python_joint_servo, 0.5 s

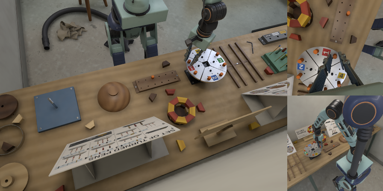R joints -51 25 -33 118 20 43 66, 412 160 947, 0 0 -100, -87 -50 1, 28. Torso joints 375. Base. Camera 855 -318 1662, -40 22 -89, 34 94 8
arm.servo_j([-0.890, 0.434, -0.580, 2.065, 0.343, 0.742, 1.145])
arm.gripper.move(0.028)
torso.move(0.375)
base.move(0.000, 0.000, 0.000)

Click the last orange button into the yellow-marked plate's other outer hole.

arm.servo_j([-0.818, 0.322, -0.640, 2.129, 0.269, 0.773, 1.059])
